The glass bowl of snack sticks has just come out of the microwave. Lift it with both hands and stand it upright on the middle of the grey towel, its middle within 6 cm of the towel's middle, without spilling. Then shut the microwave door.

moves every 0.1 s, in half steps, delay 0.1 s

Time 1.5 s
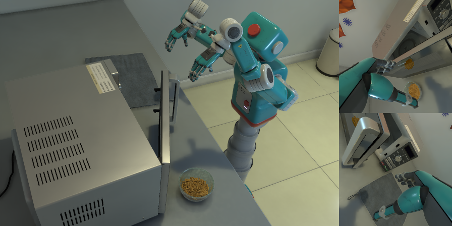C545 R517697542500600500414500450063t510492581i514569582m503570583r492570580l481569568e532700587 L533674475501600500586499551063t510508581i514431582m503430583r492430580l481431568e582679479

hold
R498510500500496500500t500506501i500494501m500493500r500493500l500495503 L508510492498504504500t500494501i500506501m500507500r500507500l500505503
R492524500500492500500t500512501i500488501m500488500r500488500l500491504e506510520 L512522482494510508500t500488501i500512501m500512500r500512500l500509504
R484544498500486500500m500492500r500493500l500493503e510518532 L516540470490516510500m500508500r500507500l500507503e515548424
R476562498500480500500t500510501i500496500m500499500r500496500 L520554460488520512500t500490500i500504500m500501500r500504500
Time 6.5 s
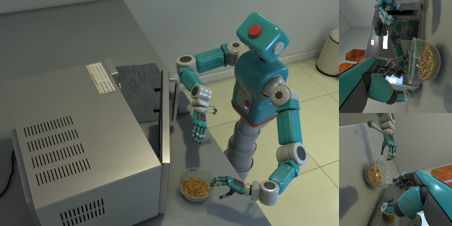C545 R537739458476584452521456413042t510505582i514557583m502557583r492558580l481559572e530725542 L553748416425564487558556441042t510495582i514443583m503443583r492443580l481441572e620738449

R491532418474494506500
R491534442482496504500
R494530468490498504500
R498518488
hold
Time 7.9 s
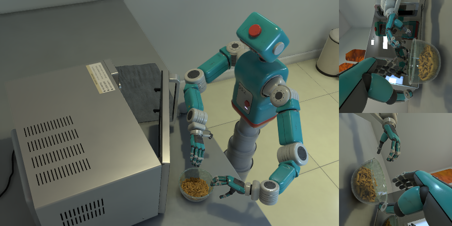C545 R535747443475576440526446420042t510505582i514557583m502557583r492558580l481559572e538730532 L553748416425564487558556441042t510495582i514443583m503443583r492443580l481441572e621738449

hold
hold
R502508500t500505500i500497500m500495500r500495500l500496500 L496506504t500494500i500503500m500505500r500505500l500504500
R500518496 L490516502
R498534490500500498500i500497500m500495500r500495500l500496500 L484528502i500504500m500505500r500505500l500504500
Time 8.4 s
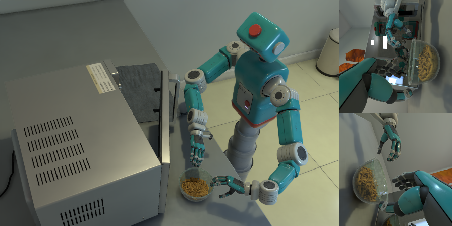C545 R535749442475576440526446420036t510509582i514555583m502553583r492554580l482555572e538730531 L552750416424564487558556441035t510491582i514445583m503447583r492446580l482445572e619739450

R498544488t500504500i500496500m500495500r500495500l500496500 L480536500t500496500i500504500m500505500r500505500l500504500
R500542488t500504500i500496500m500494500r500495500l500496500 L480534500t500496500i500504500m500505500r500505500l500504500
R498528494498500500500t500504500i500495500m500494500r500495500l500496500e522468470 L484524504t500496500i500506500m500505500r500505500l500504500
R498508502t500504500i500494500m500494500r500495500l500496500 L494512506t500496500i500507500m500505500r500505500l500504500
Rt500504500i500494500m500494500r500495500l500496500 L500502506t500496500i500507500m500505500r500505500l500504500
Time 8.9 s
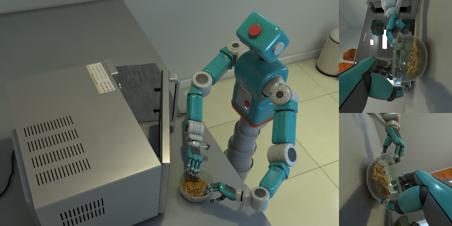C545 R533757438475576440526445420022t510514582i514548583m502544583r492546580l481549572e543726525 L547757416424564487558556441022t510485582i514453583m503454583r492453581l481451572e612740451

R506498510t500505500i500494500m500494500r500495500l500496500 Lt500496500i500507500m500505500r500501500l500504500
Rt499505500i500493500m500494500r500495500l500495500 Lt500496500i500507500m500505500r500499500l500505500
Rt499505500i500493500m500494500r500495500l501495500 Lt500496500i500507499m500505500l500505500
Rt500505500i500493500m500494500r500494500l501494500 Lt500496500i500507500m500500499l501506500
R506498508t500505500i500493500m500495500r500499500l500494500 Lt500495500i500502499m500499499l501506500
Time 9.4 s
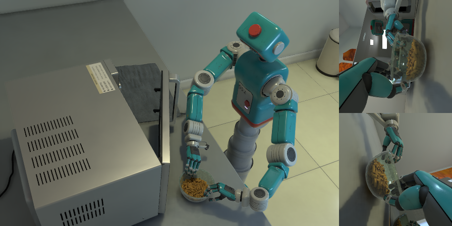C545 R533757439476576440526445420006t510521582i514538583m502536584r492539581l482542572e544725524 L547757416424564487558556441009t510480582i514461584m503459583r492453581l481458572e612740451

Rt500505500i500494499m500498499r500500499l500494500 Lt500495500l500506500
Rt500503499i500497499m501497498r500497499l500492500 Lt500495500l500506500
Rt502516493i500492496m501493496r500496499l502492499 Lt500495500
Rt505529483i499486492m501490494r501496498l503495498 Lt500495500i500501500
Rt506535475i498483490m501488493r501494498l505494498 Lt501492496i499506498m500502499r500502499l500498500
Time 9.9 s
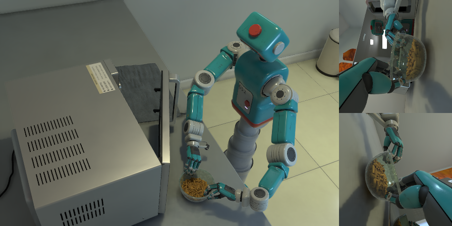C545 R533757438476576440526445420000t510524582i514532582m503534583r492538581l479536573e544725524 L547758416425564487558556441003t510472582i514461583m503457583r492453581l482466573e612740451

Rt506533476m501487493l506495498 Lt502481489i499513495m500506498r500504499
Ri498483489r500494498l507496498 Lt503478485i499516493m500508497
Rm501487492r500493497l507496498 Lt504479487i499515493r500504499
R506494508l507497498 L502492506t504479487i499516492l500501500
R506480508l507499498e502488500 L502478506t505479486m501508497r501504499e488488504
R506462508e504470500 L504462506t505477485e482476508
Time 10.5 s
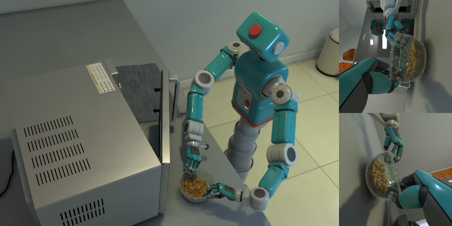C545 R533757438476576440526446420000t510525581i514532582m502534584r491538581l480535572e544724524 L547757415425565487558556441000t510470581i514463583m502459582r491454580l481464573e611739451

R506448510r501493497l506502499e504456500 L504448508i499516492e480466510
R506446512i498483490l505504500e504452500 L504446508t505475483i499518491m500508496r500504499e480462508
R504452510e506454498 L504452508t505474481i499518490e482460506
R504462510t506531477l504505500e510460496 L504460506t506472478i499520489m500509495r500505499e482458504
R504464508e512462494 L502462506e482456504
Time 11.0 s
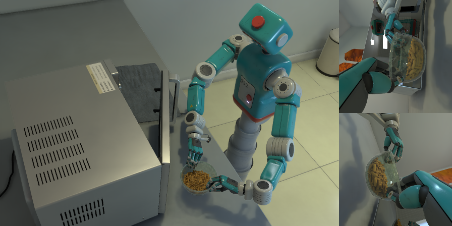C545 R533745438476576440526446420000t509525581i514532582m502534584r491538581l482538571e544712525 L547745416425565487558556441000t510469580i514463583m502459582r492455580l482465573e608731453

R504468508r501492496l501503500e514466494 L502468506t506473479e482456504
Re514480494 Le482464504
R504494510
Rt507531478l500501500
Rl498501500
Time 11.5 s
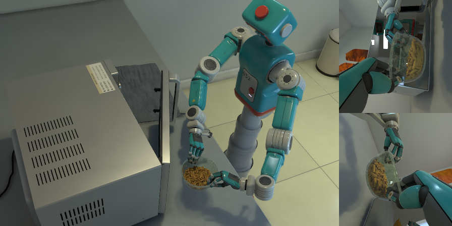C545 R533740438476576440526446420000t509525581i514532582m502534584r491538581l484541571e546708524 L547741416425565488558556440000t510469580i514463583m502459582r492455580l482465573e606725454

L504494506
hold
hold
Le504490494
Lt506474480m501510495r500506498e508486492
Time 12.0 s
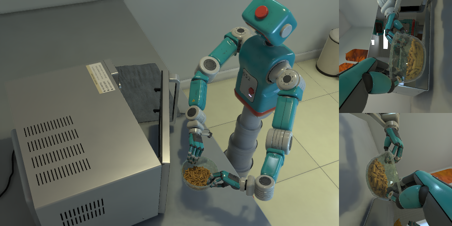C545 R533740438476576440526446420000t509525581i514532582m502534584r491538580l482542571e546708524 L547740415425564488558556440000t510469580i514463583m502459582r492455580l482465573e607725453

L504496508e512486492
Le510486492
Le508486490
R506500514 L506498512
R512502526 L512500524
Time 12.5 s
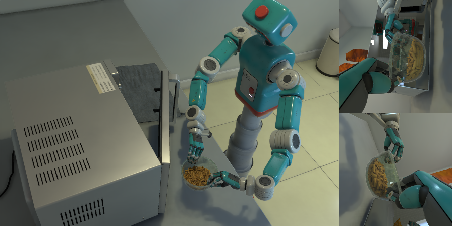C545 R533741439476576440526446420000t509525581i514532582m502534584r491538580l482542571e546708525 L547740416425564487558556440000t510469580i514463583m503459582r492455580l482465573e611723452

R520504542 L518502540e548522508
R527504560 L525504558500500502500e566524511
R531506574498500502500 L531508574
R535508588 L535510588
R537510596498500502500 L537510598500500502500
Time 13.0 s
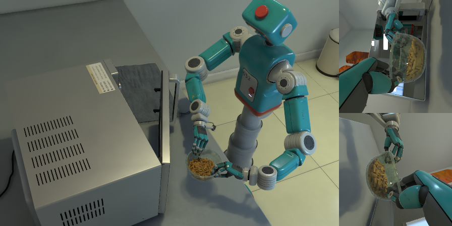C545 R539743454475576440526446420000t509525581i514532582m502534584r491538580l482542571e537722542 L553743431424564487557556440000t510469580i514463583m503459582r492455580l482465573e630729456

R537510602 L535510604498500504500
R533512604498500500500 L531512606t507474481
R529512604498500500500 L527512606
R525512604 L523510606e544496526
R519510604498500500500 L517510606500500502500e534490518
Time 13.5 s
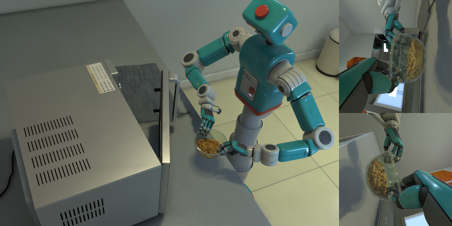C545 R547746481474575439527445421000t509525581i514532582m502534584r491538580l482542571e537731568 L560746457423563486557556440000t510470581i514463583m503460582r492455580l482465573e647730465

R513508598 L509508600
R507506584t508531477i498484490m502487491r502491496l500499500 L503506586
R503506572500500500500 L497504574500502502500
R499506564 L493502568502502502500
R495504560i498486491m502488493r500494497 L493502560
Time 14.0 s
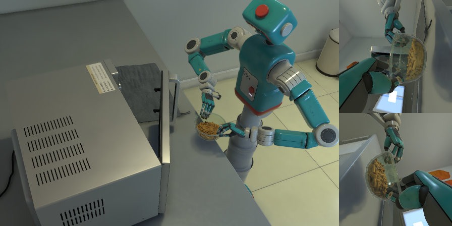C545 R547748503472575440527446420000t510524582i514531582m502532583r493536580l482541571e541728590 L560748480422561488555557439000t509471581i514465582m503461581r492456580l482465573e646723459

R491502554498500498500 L493504552t508471479i499517490m500508496r500504499
R491502554 L491504552
R487502556 L487502554
R479500558498502500500t507532478i498484491m502487492r501492496l501499500 L479502556498502500500
R475500558 L473502558
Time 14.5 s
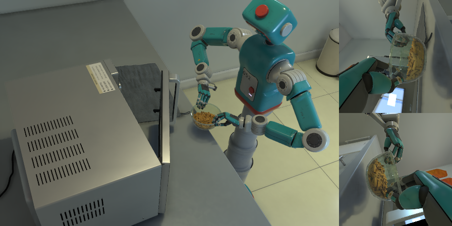C545 R543749517472574439526445421000t510525581i514532582m502534584r492538580l482541571e547719604 L556749493422561487555557439000t510470581i514464582m502460582r492455580l482465573e636727456

R473500558 L471500556500502500500t507473480i499519489m501509495r500505498
R467500556500502500500 L465498556
R463498556500504500500 L459498554500504500500
R455498558e530484524 L453498556e414524517
R443496565498506500500e528488520 L441496561500504500500e394510519
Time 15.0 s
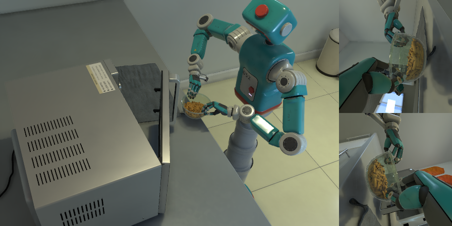C545 R533749532471574440525445420000t510524581i514532582m502533583r492537580l482540571e555712612 L545749508422562489554557437000t509470581i514464582m502460582r491456580l482465573e618737460

R431496569500508500500 L427494565500506500500e388506529
R425494567500508500500 L419496561500506500500e390496537
R421494563498508500500 L415496557502506500500e400488543
R419496557498508500500 L413496551502508502500
R421496551500510502500 L414496545502508502500
